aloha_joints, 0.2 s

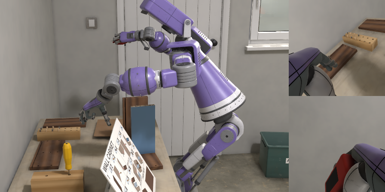R joints 70 62 -20 137 22 -79 -16, 539 -319 392, 66 -67 -34, 74 65 16, 33, tips 1 21 122, 24 66 125, 7 74 126, -14 66 121. L joints 112 109 -90 97 114 -51 -22, 374 525 185, -2 -17 -98, -100 8 1, 96, tips 15 12 123, 24 -105 124, 6 -106 125, -10 -40 66. Torso joints 398. Base. Camera -236 2012 791, 25 -92 -29, -97 -25 -1
[1.950, 1.895, -1.567, 1.700, 1.987, -0.895, -0.378, 1.00, 0.015, 0.012, 0.123, 0.024, -0.105, 0.124, 0.006, -0.106, 0.125, -0.010, -0.040, 0.066, 1.224, 1.077, -0.341, 2.384, 0.387, -1.386, -0.280, 0.35, 0.001, 0.021, 0.122, 0.024, 0.066, 0.125, 0.007, 0.074, 0.126, -0.014, 0.066, 0.121, 0.398, 0.000, 0.000, 0.000]

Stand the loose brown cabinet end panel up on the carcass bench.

[1.950, 1.895, -1.568, 1.698, 1.989, -0.896, -0.381, 1.00, 0.015, 0.012, 0.123, 0.024, -0.106, 0.124, 0.006, -0.105, 0.125, -0.010, -0.040, 0.067, 1.229, 1.075, -0.343, 2.385, 0.387, -1.392, -0.282, 0.19, 0.014, 0.071, 0.099, 0.020, 0.038, 0.113, 0.006, 0.054, 0.119, -0.011, 0.058, 0.119, 0.398, 0.001, 0.026, -0.100]
